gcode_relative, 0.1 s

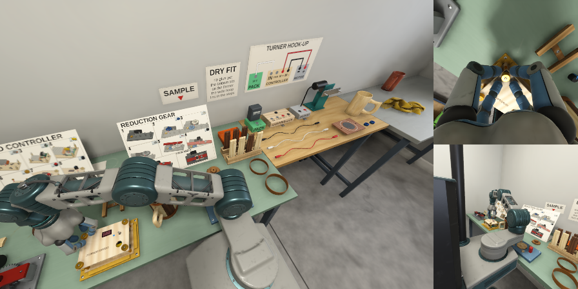R 344 514 79, 0 0 -100, 3 -100 0, 30, tips 0 -24 157, 24 0 158, 0 25 158, -24 0 158. Base. Camera 15 134 707, 65 -26 -71, -37 -93 0

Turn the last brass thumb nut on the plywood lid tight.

G91 G1 X0.0 Y0.0 Z1.0 A0.0 B0.0 C11.0 S29.8
